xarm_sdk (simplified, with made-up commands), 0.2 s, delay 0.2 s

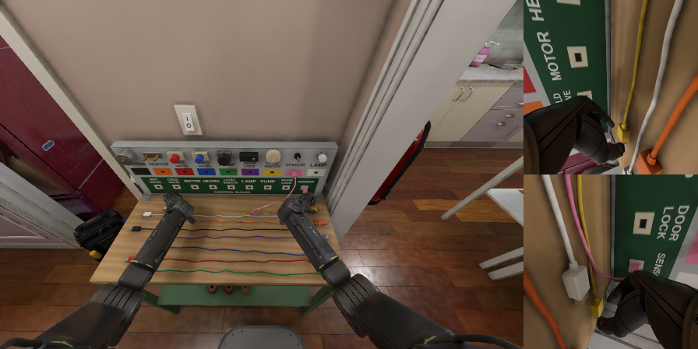R 566 -223 826, -1 -77 -64, 100 -1 1, 16, tips 13 20 104, 13 59 105, 6 37 62, -8 34 56, -18 33 50. L 575 409 825, 1 77 -64, -100 1 0, 16, tips 12 -19 104, 13 -59 105, 5 -37 62, -8 -34 55, -18 -33 50. Base. Head 0 45. Camera 135 1 1462, 71 0 -71, 0 -100 0
right.set_servo_cartesian([566.3, -223.3, 826.3, 179.3, 50.1, 88.6])
right.set_gripper_position(165)
right.move_thumb(12.6, 19.7, 104.3)
right.move_index(12.6, 59.1, 105.1)
right.move_middle(5.7, 36.7, 62.0)
right.move_ring(-8.3, 33.7, 55.7)
right.move_little(-18.0, 32.6, 50.3)
left.set_servo_cartesian([574.9, 408.9, 824.7, 179.9, 50.1, -90.7])
left.set_gripper_position(169)
left.move_thumb(12.5, -19.4, 104.0)
left.move_index(12.9, -59.5, 105.1)
left.move_middle(5.4, -36.6, 62.4)
left.move_ring(-8.2, -33.8, 55.4)
left.move_little(-17.5, -33.1, 50.2)
base.move(0.0, 0.0, 0.0)
head.move(0.0, 45.0)

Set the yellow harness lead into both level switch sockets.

right.set_servo_cartesian([566.1, -223.7, 814.6, 179.5, 49.8, 88.5])
right.move_thumb(12.4, 19.1, 104.6)
right.move_index(12.1, 59.5, 104.8)
right.move_middle(5.7, 36.3, 62.1)
right.move_ring(-8.3, 33.7, 55.1)
right.move_little(-17.6, 32.6, 49.6)
left.set_servo_cartesian([574.8, 408.5, 813.6, 180.0, 50.0, -90.8])
left.set_gripper_position(172)
left.move_thumb(12.6, -19.5, 104.0)
left.move_index(13.0, -59.3, 105.1)
left.move_middle(5.4, -36.7, 62.6)
left.move_ring(-8.3, -33.8, 54.7)
left.move_little(-17.2, -33.1, 50.3)
base.move(0.2, 0.1, 0.0)
head.move(0.1, 45.1)
